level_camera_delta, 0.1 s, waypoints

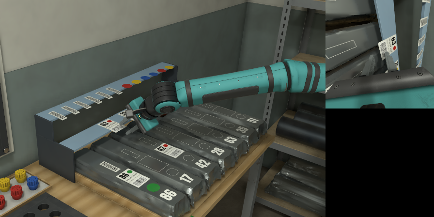R -92 649 1195, -57 71 41, -59 -70 41, 30. Camera 782, 2 43 90, 100 -5 0

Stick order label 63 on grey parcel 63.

R476506513508500512500
